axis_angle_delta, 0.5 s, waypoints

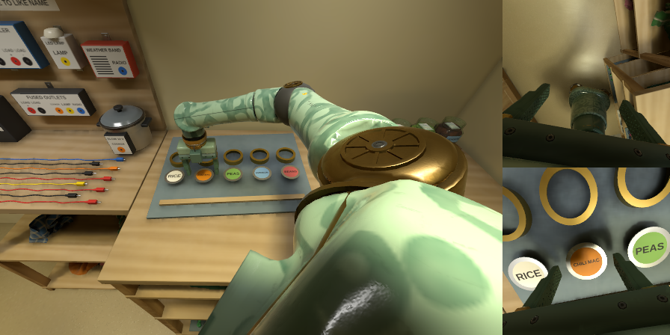R 494 -436 49, -1 0 -100, -83 -55 1, 82. L 570 149 186, -3 0 -100, 0 -100 0, 110. Base. Head -59 45. Camera 88 -71 580, 36 -61 -70, -86 -51 0

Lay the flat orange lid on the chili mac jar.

right position: 0.0 0.0 -1.2; rotation: -0.58 -0.16 0.79 0.3
left position: 0.0 0.0 0.0
base: 0.0 0.0 0.0
